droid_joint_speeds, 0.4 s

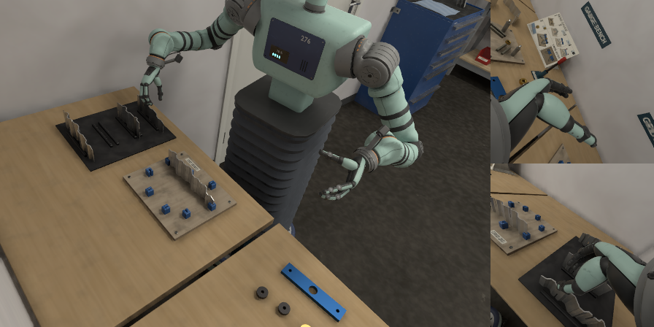R joints -27 38 21 127 -140 78 167, 282 -371 118, 1 35 -94, 100 -3 -1, 33, tips 13 16 105, 18 62 105, 4 62 105. L joints -15 38 16 138 59 -47 125, 401 302 323, 64 -76 8, -72 -57 39, 81, tips 13 10 103, 18 -89 104, 3 -89 105. Torso joints 373. Base. Camera 1024 418 854, -66 -34 -68, -58 80 17

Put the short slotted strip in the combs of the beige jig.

[-0.03, -0.56, 0.39, 0.03, -0.23, 0.18, 0.11, 0.59, 0.000, 0.000, 0.000, 0.000, 0.000, 0.000, 0.000, 0.000, 0.000, 0.00, 0.00, 0.00, 0.00, 0.00, 0.00, 0.00, 0.00, 0.000, 0.000, 0.000, 0.000, 0.000, 0.000, 0.000, 0.000, 0.000, -0.001, 0.000, 0.000, 0.000]
